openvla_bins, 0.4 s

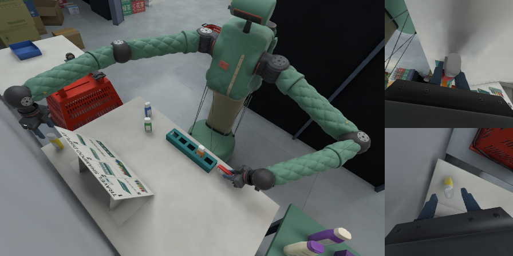R -692 13 858, -13 63 76, 9 -76 65, 58. L 179 237 929, -56 11 82, -68 51 -53, 26. Base. Camera 891, 12 -63 -76

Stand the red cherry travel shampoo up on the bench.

128 128 128 128 128 128 133 114 113 97 65 174 74 47 128 128 128
